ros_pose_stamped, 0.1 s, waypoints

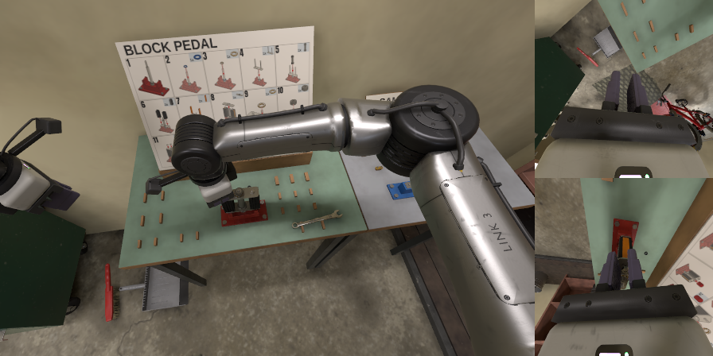R 465 66 139, 0 0 -100, 94 33 0, 15. L 470 346 203, 13 -11 -99, -64 -76 0, 15. Base. Head -8 60. Camera 226 -9 606, 49 -7 -87, -14 -99 0
right_pose: {position: {x: 0.4652, y: 0.0659, z: 0.1389}, orientation: {x: -0.577, y: -0.817, z: -0.001, w: 0.002}}
right_gripper: {position: 0.0151}
left_pose: {position: {x: 0.4703, y: 0.3456, z: 0.2032}, orientation: {x: 0.936, y: -0.342, z: 0.080, w: 0.031}}
left_gripper: {position: 0.0152}
base: {forward: 0.0000, left: 0.0000, turn_left: 0.000}
head: {pan: -0.144, tilt: 1.049}

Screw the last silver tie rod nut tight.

right_pose: {position: {x: 0.4612, y: 0.0635, z: 0.1396}, orientation: {x: -0.441, y: -0.898, z: -0.001, w: 0.002}}
left_pose: {position: {x: 0.4701, y: 0.3452, z: 0.2033}, orientation: {x: 0.934, y: -0.345, z: 0.082, w: 0.029}}
base: {forward: 0.0001, left: -0.0001, turn_left: 0.001}
